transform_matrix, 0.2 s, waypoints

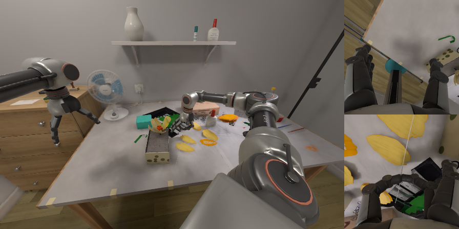R 489 -556 54, 5 6 -100, 67 74 8, 0, tips 0 -8 130, 23 89 139, 0 5 133, -23 88 140. L 668 -48 254, 0 0 -100, 0 -100 0, 126, tips 0 76 145, 23 -74 147, 0 -74 147, -23 -74 147. Base. Camera 113 -63 563, 60 -60 -53, -71 -71 0
right matrix: -0.742 0.668 0.055 0.489 0.670 0.740 0.059 -0.556 -0.001 0.080 -0.997 0.054; gripper: 0.000; thumb: 0.000 -0.008 0.130; index: 0.023 0.089 0.139; middle: 0.000 0.005 0.133; ring: -0.023 0.088 0.140
left matrix: 1.000 0.000 -0.001 0.668 0.000 -1.000 0.000 -0.048 -0.001 0.000 -1.000 0.254; gripper: 0.126; thumb: 0.000 0.076 0.145; index: 0.023 -0.074 0.147; middle: 0.000 -0.074 0.147; ring: -0.023 -0.074 0.147
base: 0.000 0.000 0.000

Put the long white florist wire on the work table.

right matrix: -0.803 0.594 0.049 0.467 0.596 0.800 0.064 -0.562 -0.001 0.080 -0.997 0.066; thumb: 0.000 -0.003 0.127; middle: 0.000 -0.002 0.128
left matrix: 1.000 -0.001 -0.001 0.668 -0.001 -1.000 0.001 -0.048 -0.001 -0.001 -1.000 0.254
base: 0.000 0.000 0.001
